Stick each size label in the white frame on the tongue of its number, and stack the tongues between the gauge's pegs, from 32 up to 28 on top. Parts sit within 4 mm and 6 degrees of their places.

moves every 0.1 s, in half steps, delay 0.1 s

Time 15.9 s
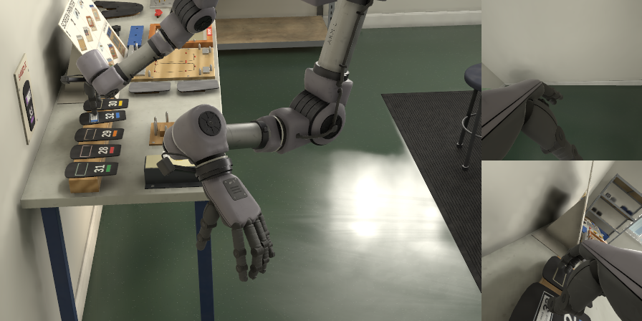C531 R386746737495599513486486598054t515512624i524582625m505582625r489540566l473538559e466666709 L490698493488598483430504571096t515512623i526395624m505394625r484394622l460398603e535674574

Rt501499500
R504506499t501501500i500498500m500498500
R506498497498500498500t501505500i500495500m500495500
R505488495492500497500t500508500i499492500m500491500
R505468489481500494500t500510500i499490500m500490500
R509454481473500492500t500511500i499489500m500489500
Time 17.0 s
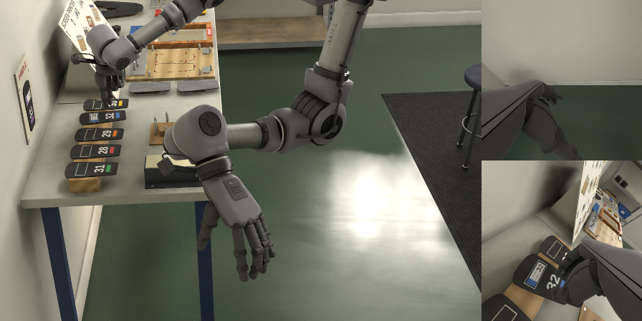C531 R400738723502598478488522597018t515530624i522563625m505563626r489540566l473538559e475656730 L491698493488598483430504571096t515512623i526395624m505394625r484394622l460398603e535674574

R588502432461504495500t500501500i500499500m500499500
R588502432459504495500t500501500i500499500m500499500
R584502432461502495500t500503500i500498500m500498500r500500498l500500499
R586502432461502495500t500501500i500499500m500499500r500500501l500500501
R586502432461502495500i500501500m500501500r500500501
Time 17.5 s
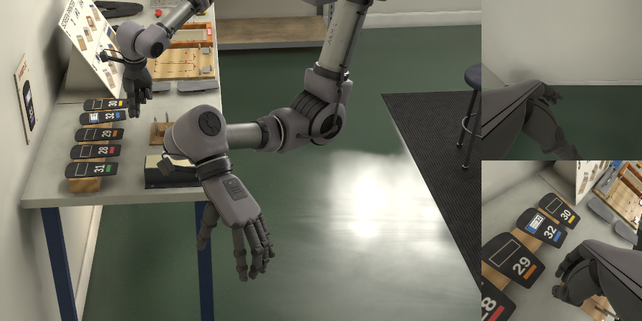C531 R422738704504585447491553584012t515533624i522560625m505560625r489540565l473538559e486646742 L490698493488598483430504571096t515512623i526395624m505394625r484394622l460398603e535674574

R586502434461502495500r500500501l500500501
R586504432461504495500i500501500m500501500
R571516430463502495500
R555526432465502495500
R531528445473500498500
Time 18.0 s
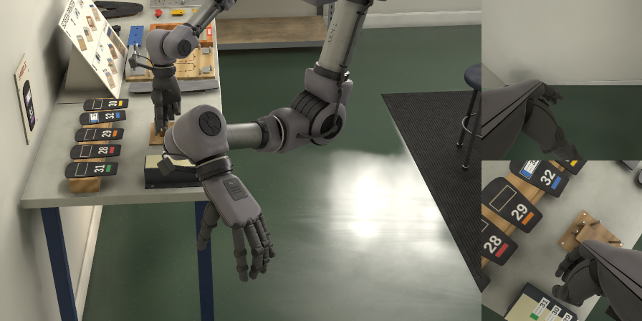C531 R442740686505563423495578563014t515533624i522562625m505562625r489540566l473538560e500644744 L491698493488598483430504571096t515512623i526395624m505394625r484394622l460398603e535674574

R512524466484500498500
R502514486
hold
R502500500500500500500
R500500500
R500502498
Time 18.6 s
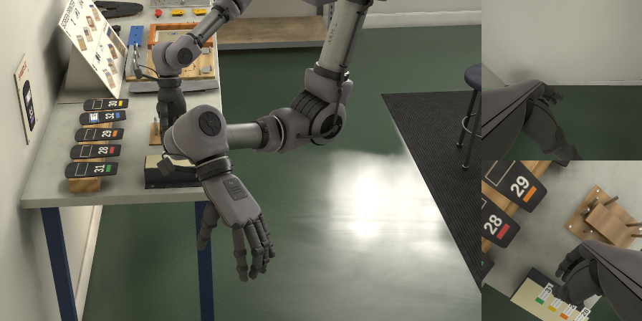C531 R445744679505554416496584554014t515533624i522562625m505562625r489540566l473538560e505650738 L491698493488598483430504571096t515512623i526395624m505394625r484394622l460398603e535674574

R499512492498500500500
R500522486494500499500
R501526478492500499500
R500526472494500499500
R502518471
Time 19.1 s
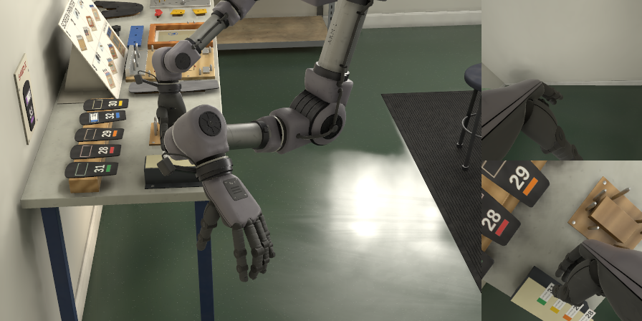C531 R445747676506551414497586551014t515533624i522562625m505562625r489540566l473538560e505654734 L490698493488598483430504571096t515512623i526395624m505394625r484394622l460398603e535674574

R501508476t500501500i500499500m500498500
R500500486t500504500i500495500m500495500
Rm500495500
R500498500t500504500i500495500m500495500
R500498502t500504500i500495500m500495500
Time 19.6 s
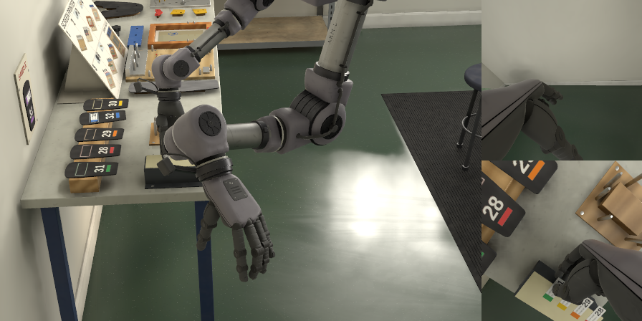C531 R445749671506550414497586550009t515535624i521559625m505558625r489540566l473538560e507658729 L490698493488598483430504571096t515512623i526395624m505394625r484394622l460398603e535674574

R500496500t500504500i500495500m500495500
Rt500504500i500495500m500496500
Rt500501500i500498500m500499500
Rt500504499i500498499m500498499l500500499
Rt501509497i500497498m500496498r500500497l500500497
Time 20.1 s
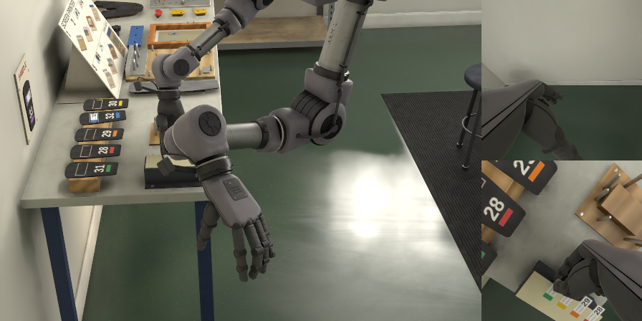C531 R445749671506550414497586550000t515539625i521552626m505552626r489540566l473538560e507657729 L490698493488598483430504571096t515512623i526395624m505394625r484394622l460398603e535674574

Rt501511496i500496498m500495497
R500498500t501510496r500500497l500500497
R500488502t501508497r500500497l500500498
R500474502t501507498m500496498l500500498
R496460501t501506498i500497499m500497499r500500497l500500498
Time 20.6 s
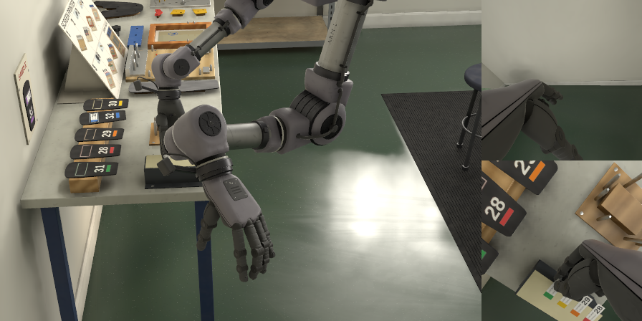C531 R445748671506550414497586550000t515540624i521552625m505551625r489540562l473538556e507657730 L491698493488598483430504571096t515512623i526395624m505394625r484394622l460398603e535674574

R489454495502500502500t501505498r500500497l500500498
R466462488508500501500m500498499r500501498l500501498
R441476480514500500500t501505499
R415488471520500501500l500501500
R403494467525500503500t500505499r500500501
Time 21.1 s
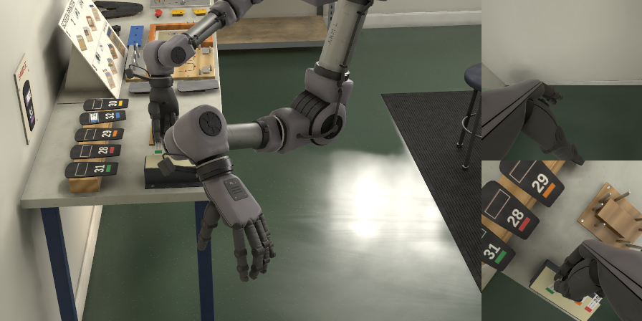C531 R438739669506555417497583555000t515540624i521552625m505551625r488541559l473539553e503656732 L491698493488598483430504571096t515512623i526395624m505394625r484394622l460398603e535674574

R396498464527502502500
R396500464529502502500
R396500464528502500500
R398500463526502500500t501504499m500498500l500500501
R403500467527500502500r500500501
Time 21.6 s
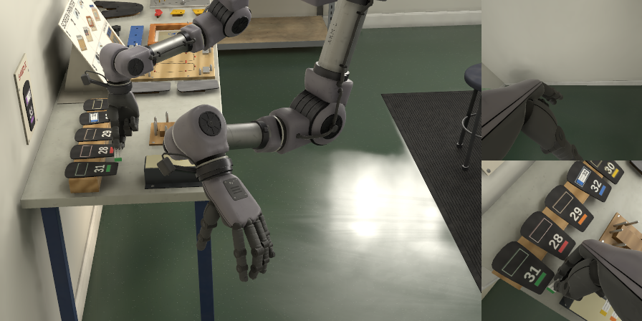C531 R412739661504573432496568573000t515540624i521552625m505551625r488541560l473539554e486671709 L491698493488598483430504571096t515512623i526395624m505394625r484394622l460398603e535674574

R413500469525500503500i500498499
R434500475520500501500
R457500484512500500500
R481502493506500501500
hold
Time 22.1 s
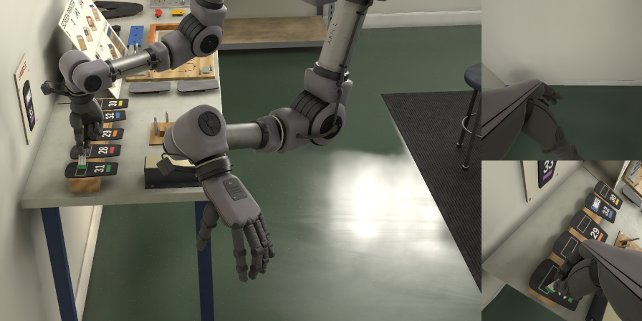C531 R392739655503584446496554584000t515540624i521552625m505551626r488541560l473539555e470673687 L490698493488598483430504571096t515512623i526395624m505394625r484394622l460398603e535674574

hold
hold
R499508494500492502500
R497516490502484502500
R497522496510486501500
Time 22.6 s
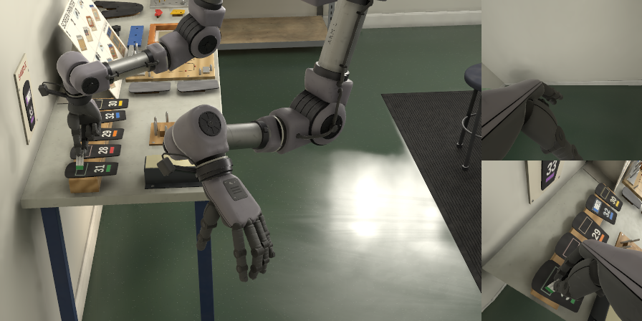C531 R392739655503585447494553585000t515540624i521552625m505551626r488541560l473539555e470673685 L490698493488598483430504571096t515512623i526395624m505394625r484394622l460398603e535674574

R499524506520496501500
R501526508529500502500
R500520502535500503500
R499512496539500503500
R501508492541500503500
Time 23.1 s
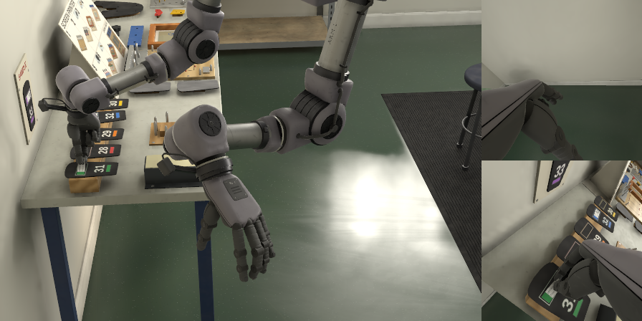C531 R391746656505593464488536593000t515540624i521552625m505551626r488541560l473539555e468673675 L491698493488598483430504571096t515512623i526395624m505394625r484394622l460398603e535674574

R501506492543500502500
R501506490543500502500
R501504490541500503500
R501506490536500501500t500503499i500499500
R505510495526500500500t500501500m500499500
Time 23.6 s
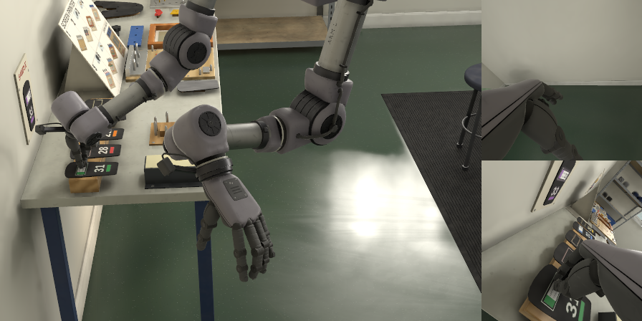C531 R391747655503600501488500599000t515540624i521552625m505551626r488541560l473539555e464670658 L490698493488598483430504571096t515512623i526395624m505394625r484394622l460398603e535674574

R508512497516500502500t500499500i500500499m500500499
R510516503t500498500i500500499m500500499
R513518504t500497500i500500499m500500499
Rt500496501i500501500m500500499
Rt500493502i500502500m500502500
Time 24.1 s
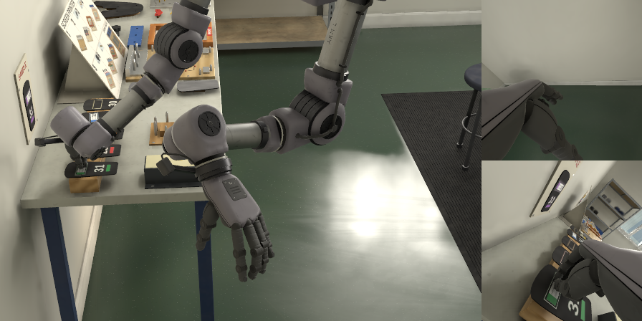C531 R391748654502599514488486598000t515542623i521555625m505553626r488541560l473539555e460667652 L490698493488598483430504571096t515512623i526395624m505394625r484394622l460398603e535674574

R511516509t500488502i501506500m500508500r500500502l500499501
R512514511t500481502i501511500m500513499r500499503l500499503
R510514513t500475501i501515499m500517498r500499504l500499504
R508512513t500469502i501514499m500518498r500499503
R506510513t500467503i501505500m500516498r500500502
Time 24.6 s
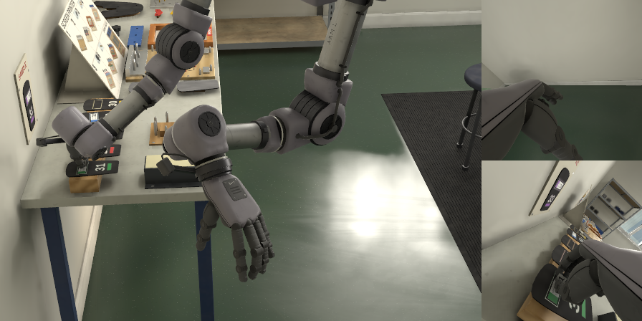C531 R392748655502599514488487598010t515540621i522566625m505564625r489540563l473538557e461667653 L490698493488598483430504571096t515512623i526395624m505394625r484394622l460398603e535674574

R506508513502500498500t500467504i500500501l500500501
Rt500477505i500501501m500510501r500500501
R506512503t499490504i500499500m500505502
hold
Rt500495502i500498500m500498501r500500498l500500498
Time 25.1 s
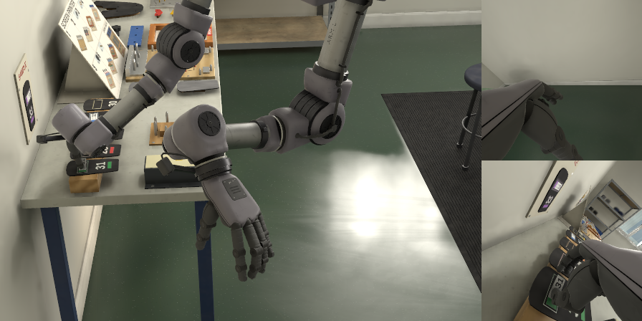C531 R391748658502599515488486598034t515527622i523573625m505579624r489540566l473538559e461668654 L490698494488598483430503571096t515512623i526395624m505394625r484394622l460398603e535674574

Rt500495502i500497500m500497500r500500497
Rm500497500r500500497l500500497
Ri500498500m500497500r500500497
R509512505t500494502i500499500r500501498
R504504512t500492502i500501500r500501500
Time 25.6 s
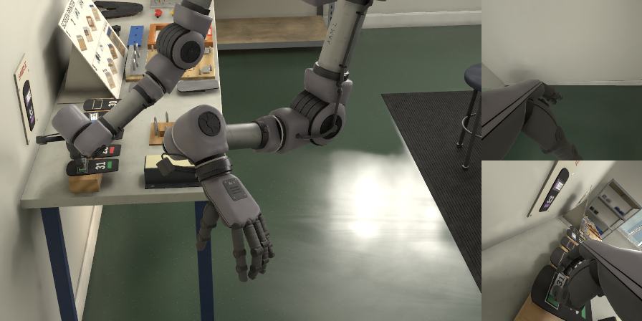C531 R391748657502599514488486598026t515531622i522569625m505576625r489540562l473538556e461668654 L490698493488598483430504571096t515512623i526395624m505394625r484394622l460398603e535674574

R499494520t500490502i500504500r500500503l500500502
R497486525t500489502i501506500r500499504l500500503
R499480522t500493501r500499504l500500503
R499486524r500500502
R500494528
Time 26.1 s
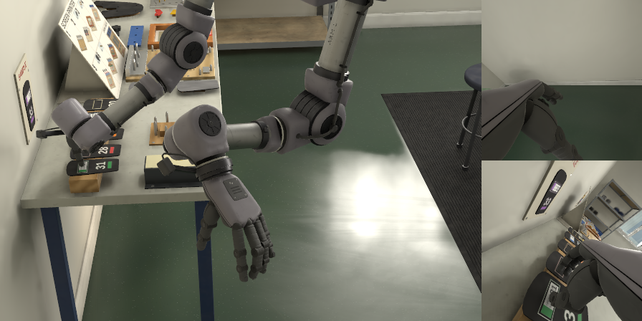C531 R391746661503599514488486598038t515521624i523573625m505575625r489540565l473538558e463669658 L491698493488598483430504571096t515512623i526395624m505394625r484394622l460398603e535674574

R500500526
R500506516
R499510506
R500514502
R502514500
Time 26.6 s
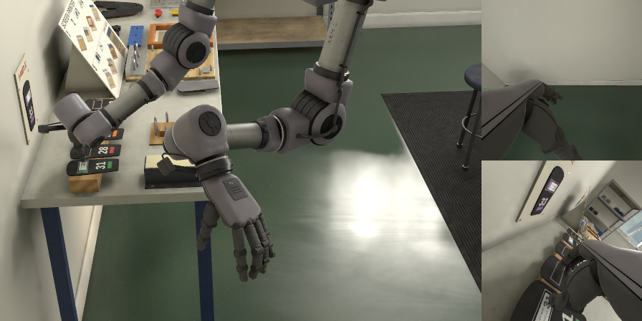C531 R391745666503599514488486598041t515519624i523575625m505575625r489540566l473538559e464670662 L490698493488598483430504571096t515512623i526395624m505394625r484394622l460398603e535674574

R504512499
R504508499
R504508501
hold
hold
R502502500t501498501
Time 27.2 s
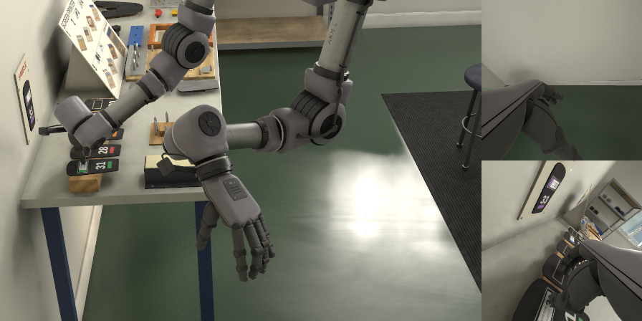C531 R391747666502599514488487598040t514520624i523575625m505575625r489540566l473538559e463670661 L490698493488598483430504571096t515512623i526395624m505394625r484394622l460398603e535674574

R501496496
R503492479
R505490463
R507498461
R506506473t500501499
R504512487
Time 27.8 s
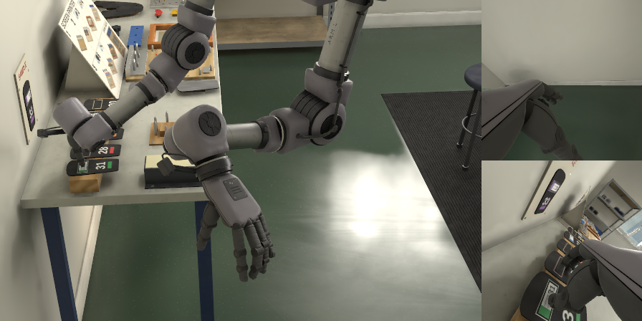C531 R392745660503599514488486598042t515518625i523575625m505575625r489540566l473538559e463669657 L490698493488598483430504571096t515512623i526395624m505394625r484394622l460398603e535674574

R503512495
R504508499
Rt500499501
hold
Rt500498501
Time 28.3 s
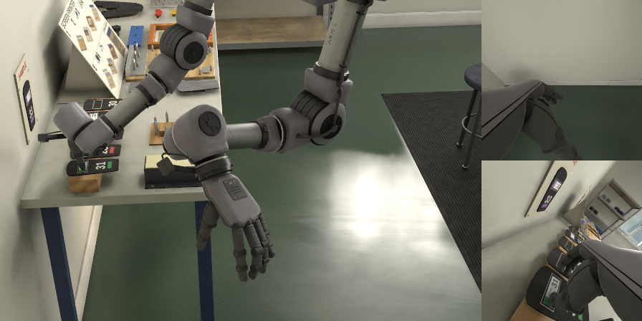C531 R392747658502599514488486598039t515520624i523575625m505575625r489540566l473538559e463669656 L490698493488598483430504571096t515512623i526395624m505394625r484394622l460398603e535674574

Rt500500501i500499500
R504500501496502501500t500503500i500496500m500496500
R506490499490502501500t500507500i499492500m500492500
R507470495482500500500t500510500i499490501m500490501
R513456494472500502500t500502500i500498500m500498500
R536464511468502500500t501504499i500498499m500499499r500500498l500500499
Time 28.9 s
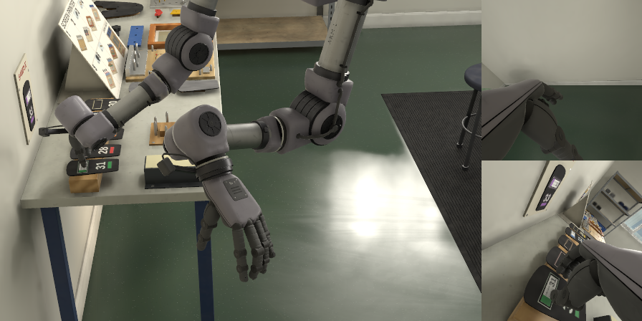C531 R393744657502600506488494599026t515527624i522568625m505567625r489540566l473538559e467671659 L491698493488598483430504571096t515512623i526395624m505394625r484394622l460398603e535674574

R561480530464502499500t501500500i500497500m500498500r500500501l500500501
R577492544464502499500t500504500m500496500r500500501l500500501
R583496547463502497500i500496500r500500501l500500501
R588498551463502497500t500502500m500499500
R586500551463502497500t500504499i500497499m500498500r500500498l500500498
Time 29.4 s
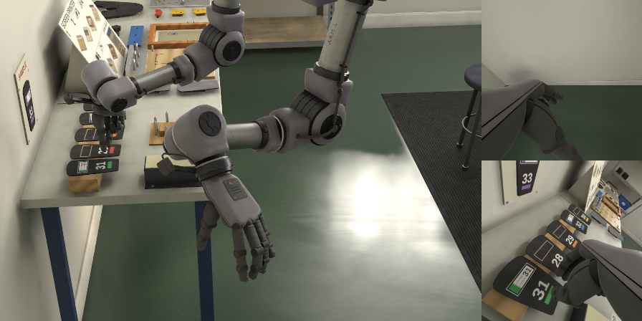C531 R409739663502597475490526596018t515531624i522563626m505564625r489540566l473538560e487677682 L490698493488598483430503571096t515512623i526395624m505394625r484394622l460398603e535674574

R586502551463502495500t500501500i500499500r500500499l500500499
R588502551461502495500t500503500i500499500r500500499
R588500551461502495500t500499500i500501500r500500501l500500501
R590502552461502497500t500499500
R588502551461502497500
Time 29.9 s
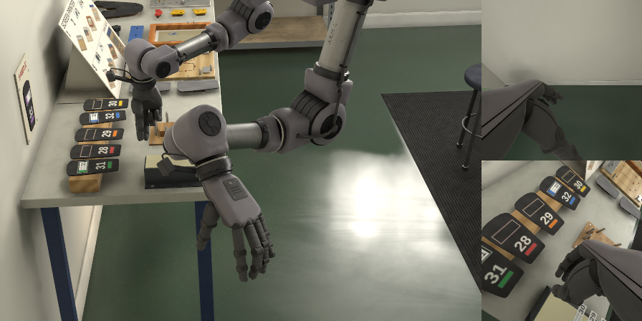C531 R432738675504583444493556583013t515533624i522561625m505562625r489540565l473538559e504666717 L491698493488598483430503571096t515512623i526395624m505394625r484394622l460398603e535674574

R585504547461502495500
R571514529463502495500
R551526505467502496500
R529530488476502499500
R512526482484502500500
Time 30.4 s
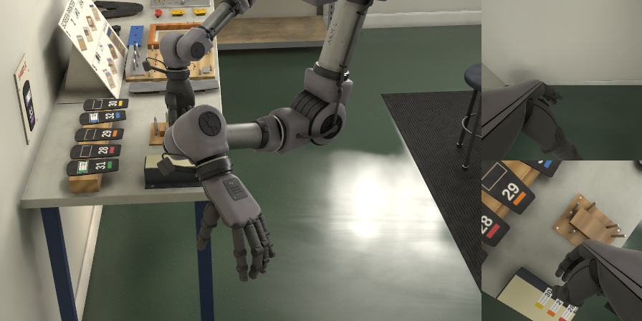C531 R452740682505561421496580561014t515532624i522562625m505562625r489540566l473538560e511646740 L490698493488598483430504571096t515512623i526395624m505394625r484394622l460398603e535674574

R500514488
hold
hold
hold
R500502500
